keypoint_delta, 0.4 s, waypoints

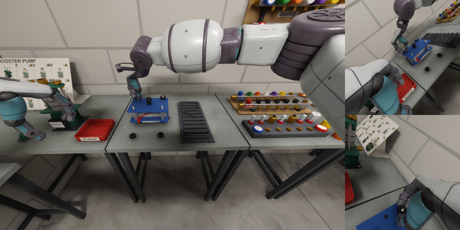R -189 293 547, -2 100 2, -58 -2 82, 20, tips 20 35 152, 34 74 155, 9 77 155. L -354 233 257, 0 100 1, -27 1 -96, 60, tips 21 -18 153, 30 -98 154, 5 -98 154. Base. Head -1 37. Camera 1230, 0 61 79, 100 0 0

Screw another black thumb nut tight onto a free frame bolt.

R498502499480500511533501495t504509498i498492497m500490496 L501500500498500496500500505t500500500i500499500m500500500 B500500500 E500500
